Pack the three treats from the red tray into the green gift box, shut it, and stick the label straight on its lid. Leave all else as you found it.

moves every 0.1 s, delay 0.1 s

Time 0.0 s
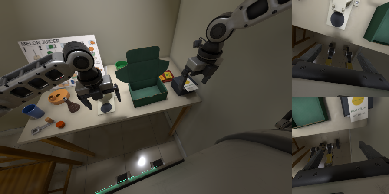C552 R549577327500600500595500533110e586473289 L454588310500600500595500533110e397547268 E481552

hold
R500497500 L500497500
R500490500e500491499 L500490500e500491500
R500482500e500482500 L500482500e500482500
R500477500e500478500 L500477500e500478500
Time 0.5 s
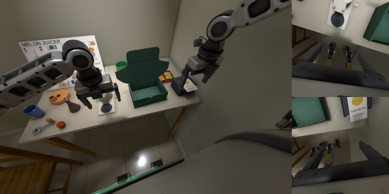C552 R549576327500600500595500533110e586473288 L454587310500600500595500533110e397547268 E481552

R500477500e501479499 L500478500e500478500
R500481500e500480501 L500481500e500480500
R500489500e498485504 L500488500e500485499
hold
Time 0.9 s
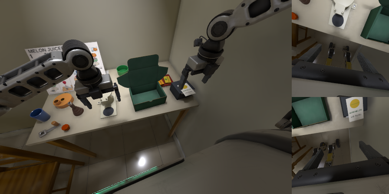C551 R549577327500600500595500533110e586473289 L454588310500600500595500533110e397547268 E481552

hold
hold
hold
hold
